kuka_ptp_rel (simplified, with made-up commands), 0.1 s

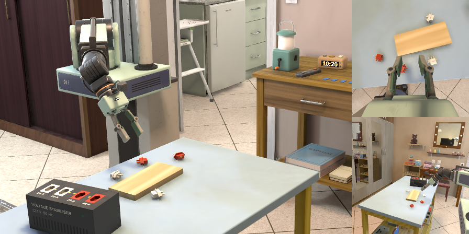R joints -48 86 15 6 31 -59 -44, 369 501 118, -1 64 -77, 99 -11 -10, 40. Torso joints 638. Base. Camera 1514 1700 686, -71 -63 -30, -66 75 -4

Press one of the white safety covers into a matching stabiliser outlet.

PTP_REL {A1 2.41, A2 -1.46, A3 6.0, A4 6.1, A5 2.64, A6 -1.30, A7 -6.49}
